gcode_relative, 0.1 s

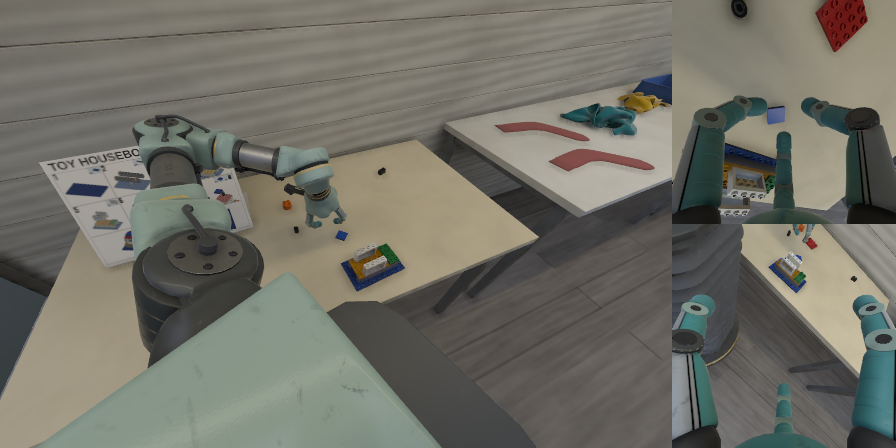R 385 -188 275, -4 82 -56, 100 3 -2, 142, tips 0 -82 147, 71 41 147, -71 41 147. L 358 417 86, 28 17 -95, 51 81 29, 42, tips 0 29 147, 25 -14 146, -25 -14 147. Base. Camera 76 59 575, 44 49 -75, 75 -67 0

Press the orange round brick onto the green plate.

T2 G91 G1 X-4.3 Y23.6 Z-2.7 A-0.2 B2.9 C-2.3 S41.3
